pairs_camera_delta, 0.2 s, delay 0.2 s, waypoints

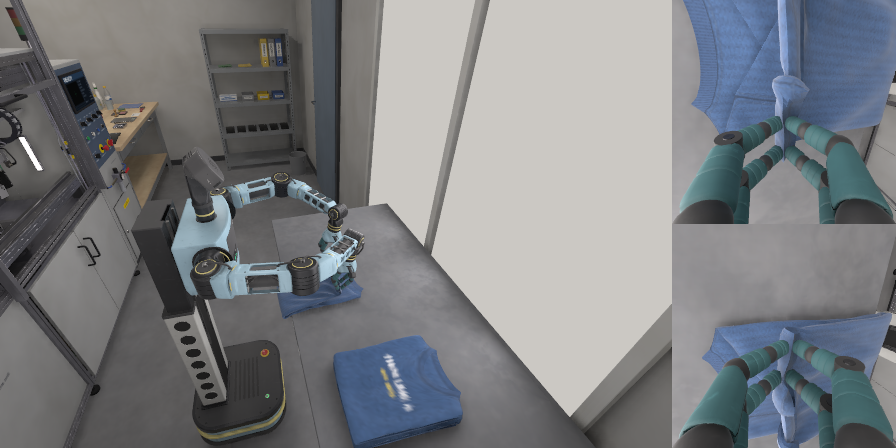R 17 244 1257, -21 84 49, -94 -3 -35, 2, tips 19 -2 130, 19 16 131, -19 8 131, -19 -9 130. L -39 136 1417, -22 84 49, -94 -3 -35, 1, tips 19 9 130, 19 -8 131, -19 -7 131, -19 9 131. Base. Camera 1810, 1 -83 -56

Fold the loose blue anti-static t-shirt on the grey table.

R: position x=+28 y=+22 z=+25 rotation rx=+0.3 ry=+0.6 rz=-0.8 grip=-1 thumb thumb_x=+0 thumb_y=+25 thumb_z=-18 index index_x=+0 index_y=-40 index_z=-27 middle middle_x=+0 middle_y=-40 middle_z=-32 ring ring_x=+0 ring_y=+38 ring_z=-29 | L: position x=+29 y=+22 z=+25 rotation rx=-0.4 ry=-0.9 rz=+1.2 grip=-1 thumb thumb_x=+0 thumb_y=-28 thumb_z=-18 index index_x=+0 index_y=+39 index_z=-30 middle middle_x=+0 middle_y=+38 middle_z=-30 ring ring_x=+0 ring_y=-38 ring_z=-30 | base forward=+1 left=+0 turn_left=+0.0
